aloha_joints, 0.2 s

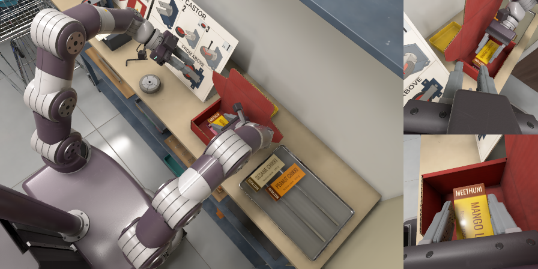R joints 2 46 16 82 -118 -56 -135, 531 -41 83, 5 73 -68, 100 -7 0, 54. L joints 16 24 2 105 -112 -60 57, 521 131 268, 36 -74 -57, -90 -44 0, 26. Torso joints 708. Base. Camera 104 -296 1073, 31 25 -92, 71 -71 5
[0.273, 0.427, 0.041, 1.836, -1.951, -1.055, 0.993, 0.28, 0.034, 0.809, 0.274, 1.429, -2.052, -0.969, -2.350, 0.57, 0.708, 0.000, 0.000, 0.000]

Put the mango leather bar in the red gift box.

[0.274, 0.426, 0.041, 1.837, -1.951, -1.055, 0.991, 0.28, 0.035, 0.862, 0.298, 1.401, -2.022, -0.947, -2.404, 0.47, 0.708, 0.000, 0.000, 0.000]
